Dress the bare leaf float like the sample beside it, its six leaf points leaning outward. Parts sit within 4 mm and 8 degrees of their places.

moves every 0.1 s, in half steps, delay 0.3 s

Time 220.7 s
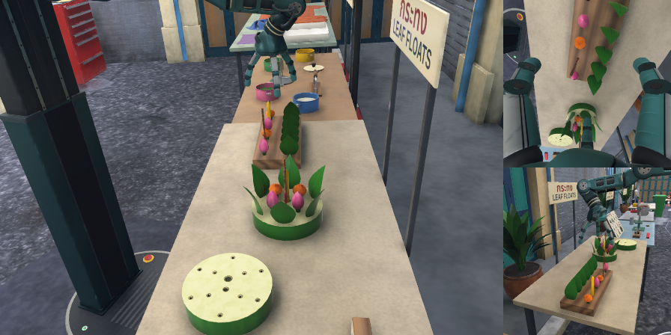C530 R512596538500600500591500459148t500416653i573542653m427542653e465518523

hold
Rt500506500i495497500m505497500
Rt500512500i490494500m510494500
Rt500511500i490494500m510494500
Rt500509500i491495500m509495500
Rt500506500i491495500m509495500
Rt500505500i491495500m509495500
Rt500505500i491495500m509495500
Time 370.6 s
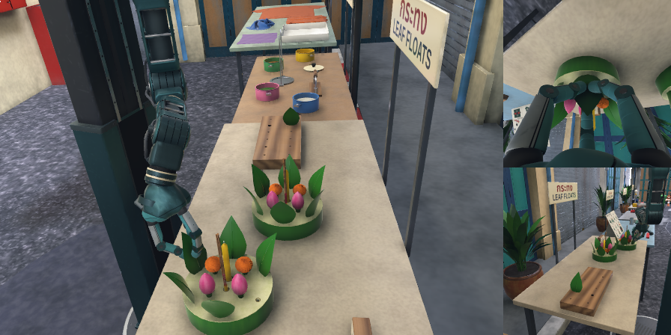C530 R460635399533591475588480543006t500489651i510506651m490506652e444575486

Rt500501499i498500499m503497498
Rt500499500i501500500m499500500
Rt500499500i501501500m499501500
Rt500498500i502501500m499501500
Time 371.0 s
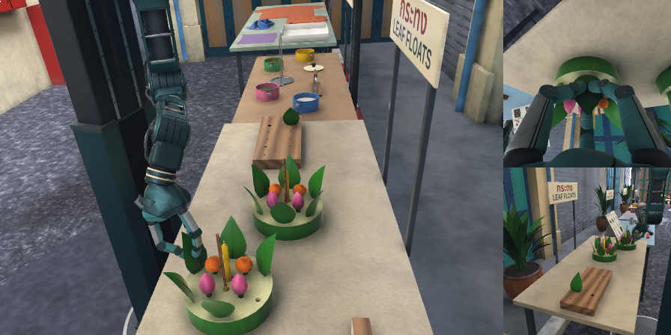C530 R460635399533591475588480543006t500489651i510506651m490506652e444575486

Rt500497500i503502500m499501499
Rt500493500i506503500m495503499
Rt500488501i511506501m490506500
Rt500486501i513507501m487507500
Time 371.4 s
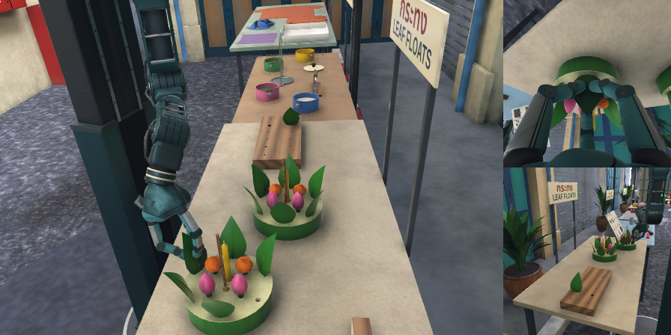C530 R460635399533591475588480543010t500487651i511506651m487507653e444575486

Rt500489501
hold
hold
R498498500t500499500
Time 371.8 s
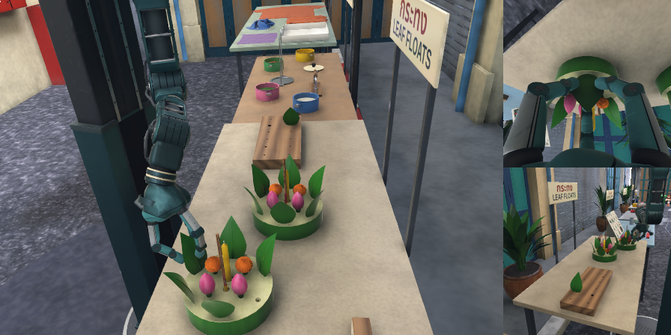C530 R460635399533591475588480543038t500473652i524514652m476514652e444575486

R493482505
R486466512
R480452515
R478446518
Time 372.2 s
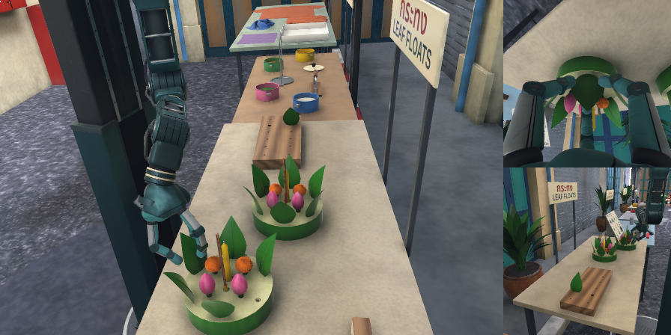C530 R460635399533591475588480543043t500470652i526515652m474515652e444575486

R483444519502500500500
R493444519502496500500
R522444525506488499500
R553444530508482497500
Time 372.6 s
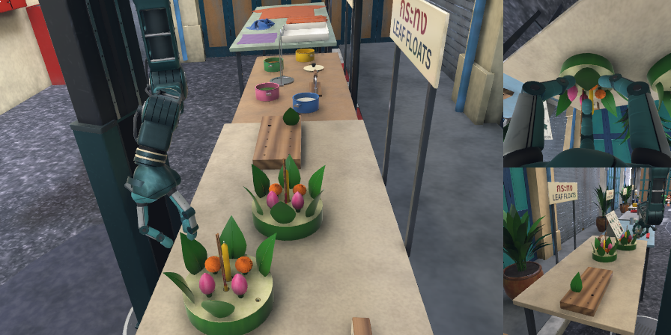C530 R456624403533591475588480543043t500470652i526515652m474515652e444575489

R584442533509476494500
R601442539509470493500
R610446543508468489500
R613450547508468489500
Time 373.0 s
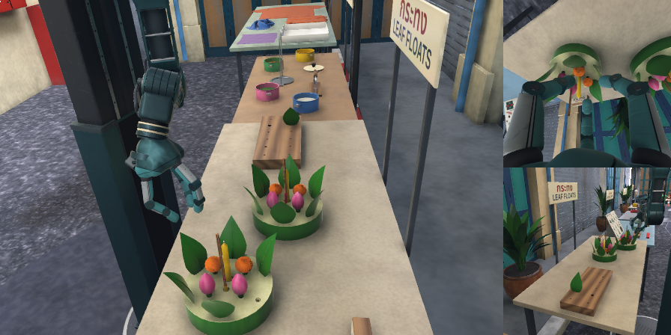C530 R462612408536591482583477550043t500470652i526515652m474515652e443575490

R613456551508470489500
R612462557508470487500
R610472566508470487500
R607478574508470489500
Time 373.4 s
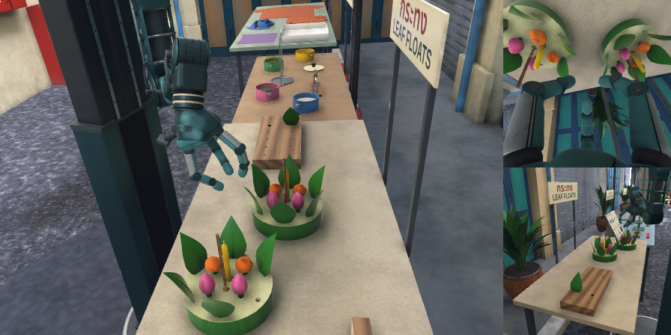C530 R485601419544590496569469566043t500470652i526515652m474515652e444575485

R600484583509472491500
R594492592509472491500
R583502602509472493500
R572508608509472494500
